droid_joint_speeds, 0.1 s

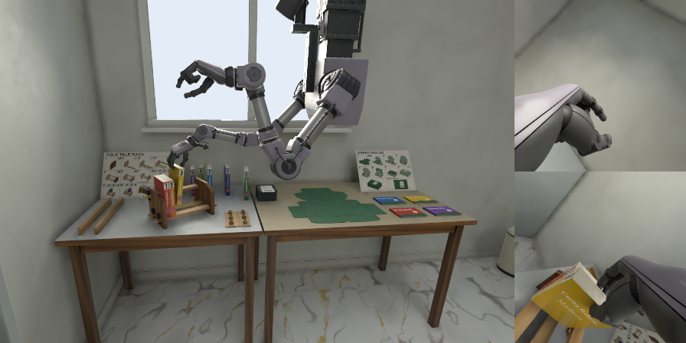R joints 38 -11 63 4 -55 -38, 719 -136 1065, 29 -13 -95, 80 58 16, 21, tips 15 29 124, 22 65 125, 5 64 126, -12 43 56, -28 40 51. L joints 32 13 132 6 -75 0, 578 315 1442, 78 11 -62, -63 11 -77, 12, tips 15 -27 124, 22 -65 126, 5 -43 74, -11 -40 66, -27 -38 59. Torso joints 638. Base. Camera 404 1221 1438, -7 -96 -28, -100 6 2

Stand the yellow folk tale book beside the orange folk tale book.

[-0.12, 0.04, -0.02, 0.13, 0.22, -0.08, 0.94, 0.000, 0.000, 0.000, 0.000, 0.000, 0.000, 0.000, 0.000, 0.000, 0.000, 0.000, 0.000, 0.000, 0.000, 0.000, -0.02, 0.02, 0.02, 0.01, -0.01, 0.01, 0.87, 0.000, 0.000, 0.000, 0.000, 0.000, 0.000, 0.000, 0.000, 0.000, 0.000, 0.000, 0.000, 0.000, 0.000, 0.000, 0.000, 0.000, 0.000, 0.00]
